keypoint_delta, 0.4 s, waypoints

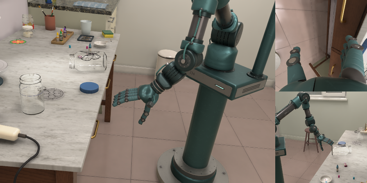R 22 559 915, -64 77 1, -77 -64 1, 126, tips 0 -75 145, 35 74 147, 12 74 146, -12 73 146, -35 74 146. Camera 631, 5 45 89, 99 -10 0

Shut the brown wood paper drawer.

R503497499501500500501501500t500499500i500500500m500501500r500500500l500499500
